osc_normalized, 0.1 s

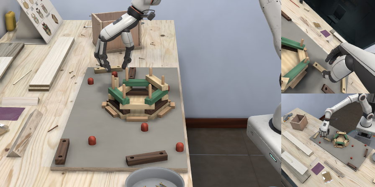R 602 -372 108, -1 1 -100, 100 -3 -1, 39, tips 22 36 176, 30 97 178, 6 97 178, -18 98 172, -39 101 155. Base. Camera 829 1246 736, -18 -89 -42, -98 20 -1

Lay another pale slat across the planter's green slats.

[0.010, -0.016, -0.071, 0.002, -0.002, -0.009, 0.43, 0.000, 0.000, 0.000, 0.000, 0.000, 0.000, 0.000, 0.000, 0.000, 0.000, 0.000, 0.000, 0.000, 0.000, 0.000, 0.000, 0.000, 0.000]
